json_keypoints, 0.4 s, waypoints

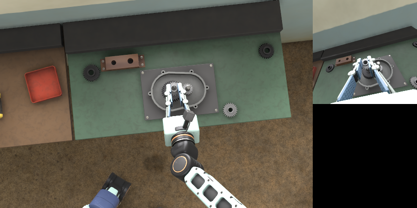R 513 148 159, 59 53 -60, 67 -75 0, 21. Camera 370 102 1427, 6 5 -100, 58 -82 -1
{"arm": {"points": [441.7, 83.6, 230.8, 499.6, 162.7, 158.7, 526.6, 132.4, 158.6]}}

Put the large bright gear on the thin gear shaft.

{"arm": {"points": [473.3, 50.1, 218.5, 539.0, 121.5, 147.2, 552.5, 106.2, 147.2]}}
